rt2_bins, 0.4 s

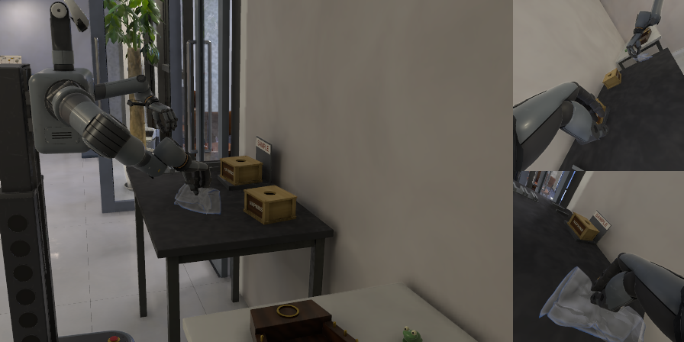R 464 -100 941, 19 14 -97, 74 62 24, 0, tips 15 36 124, 24 49 125, 6 50 125, -13 48 121. L 401 465 1045, 21 -27 -94, -59 73 -34, 13, tips 17 -32 124, 25 -62 125, 6 -62 125, -14 -62 121. Base. Camera 242 -1732 1460, 24 93 -26, 97 -25 2

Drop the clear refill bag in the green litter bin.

0 142 55 130 129 126 94 255 128 128 128 128 128 128 128 128 128 128 128 128 128 128 128 128 128 128 219 128 128 128 128 128 128 128 128 128 128 128 128 128 128 128
